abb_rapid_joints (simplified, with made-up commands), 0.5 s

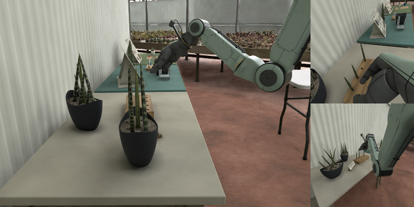R joints 27 12 111 8 -78 59, 655 -212 236, 57 41 -71, 40 -90 -19, 16, tips 20 31 149, 20 81 150, 8 52 89, -13 48 80. Torso joints 765. Base. Camera 360 927 437, 24 -93 -29, -97 -24 -2
MoveAbsJ [27.5,12.4,111.5,7.7,-77.5,58.6], v10, fine, tool0;
g_MoveTo 16.5;
Set_thumb [19.6,31.1,148.8];
Set_index [20.4,81.1,149.9];
Set_middle [8.4,52.3,88.9];
Set_ring [-13.5,48.4,79.6];
Set_torso [765.2];
Set_base [0.0,0.0,0.0];

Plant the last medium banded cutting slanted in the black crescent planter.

MoveAbsJ [30.8,20.4,95.7,-0.5,-65.2,59.8], v300, fine, tool0;
g_MoveTo 16.3;
Set_thumb [19.5,30.5,148.7];
Set_index [21.0,80.9,149.9];
Set_middle [8.3,52.4,89.1];
Set_ring [-13.5,48.4,79.8];
